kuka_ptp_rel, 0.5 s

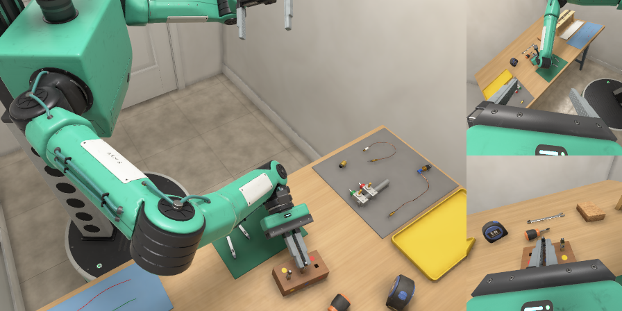R joints 96 44 -126 103 -145 105 133, 629 -438 76, 37 -85 -38, -92 -40 1, 7. L joints 76 23 -38 104 -83 90 -39, 536 2 400, 3 -76 -65, -88 29 -39, 110. Torso joints 574. Camera 483 -776 842, -2 65 -76, 100 2 -1

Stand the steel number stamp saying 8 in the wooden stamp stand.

R: PTP_REL {A1 -1.26, A2 -0.36, A3 -0.08, A4 -0.85, A5 -0.55, A6 -0.49, A7 0.69}
R: GRIP(0.0)
